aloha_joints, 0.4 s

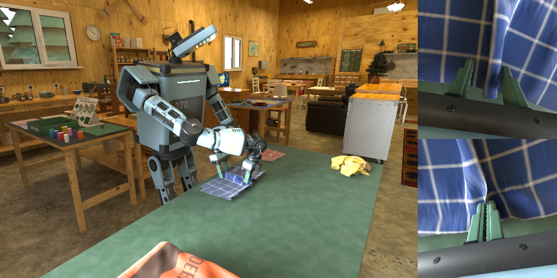R joints 64 -4 -71 47 62 -90 -135, 454 7 822, -23 0 -97, -3 100 1, 2. L joints 37 12 -72 106 17 -99 75, 322 0 823, 29 1 -96, 2 -100 0, 39. Torso joints 520. Base. Camera 989 -977 1374, -59 75 -29, 79 61 -2
[0.647, 0.204, -1.252, 1.842, 0.290, -1.726, 1.307, 0.36, 1.111, -0.069, -1.245, 0.818, 1.083, -1.579, -2.348, 0.02, 0.520, 0.000, 0.000, 0.000]

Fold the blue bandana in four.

[0.647, 0.212, -1.247, 1.850, 0.295, -1.726, 1.303, 0.38, 1.108, -0.067, -1.245, 0.822, 1.080, -1.576, -2.343, 0.02, 0.520, 0.000, 0.000, 0.000]
